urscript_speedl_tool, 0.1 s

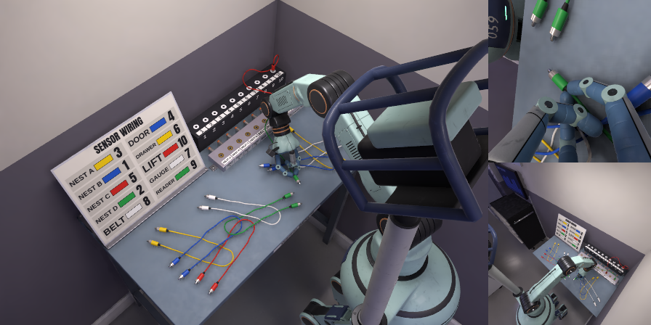R 179 1229 865, 29 76 -58, -33 65 68, 14, tips 0 28 103, 9 0 142, -8 0 142. Base. Camera 1240, 0 80 60, 100 0 0

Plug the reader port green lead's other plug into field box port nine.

speedl(in_tool([0.000, 0.000, 0.000, 0.00, 0.00, 0.00]), a=5)
rq_move(255)
set_thumb([0.000, 0.000, 0.000])
set_index([0.000, 0.000, 0.000])
set_middle([0.000, 0.000, 0.000])
set_base([0.000, 0.000, 0.00])
